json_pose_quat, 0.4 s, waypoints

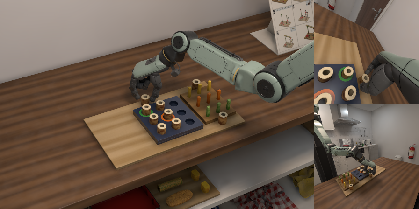R 697 262 48, 0 0 -100, 66 75 0, 18, tips 19 31 149, 20 84 150, 8 52 89, -13 48 79. Camera -551 975 1174, 66 -41 -63, -50 -87 3
{"arm": {"position": [0.697, 0.262, 0.048], "rotation": [0.001, -0.353, -0.936, 0.001], "gripper": 0.018, "thumb": [0.019, 0.031, 0.149], "index": [0.020, 0.084, 0.150], "middle": [0.008, 0.052, 0.089], "ring": [-0.013, 0.048, 0.079]}}

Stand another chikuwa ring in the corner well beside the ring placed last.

{"arm": {"position": [0.697, 0.262, 0.052], "rotation": [0.000, -0.353, -0.936, 0.000], "gripper": 0.008, "thumb": [0.019, 0.037, 0.148], "index": [0.020, 0.077, 0.150]}}
